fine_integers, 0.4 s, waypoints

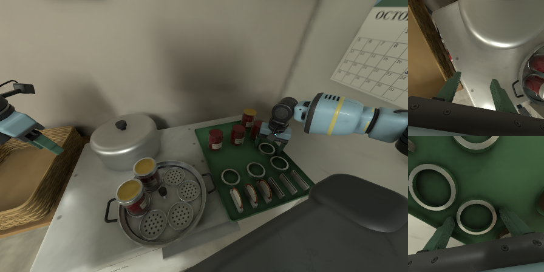R 457 -477 18, 1 0 -100, 73 69 1, 88. L 606 255 204, 13 -11 -99, -67 -74 -1, 58. Base. Camera 177 -34 496, 67 -30 -68, -41 -91 0
45672,-47660,1788,12407,28776,42,8754,60555,25463,20414,28719,-11121,2532,5796,0,0,0

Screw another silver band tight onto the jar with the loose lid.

45695,-47664,1887,12402,28765,55,5021,60546,25467,20423,28718,-11120,2534,5796,4,8,1
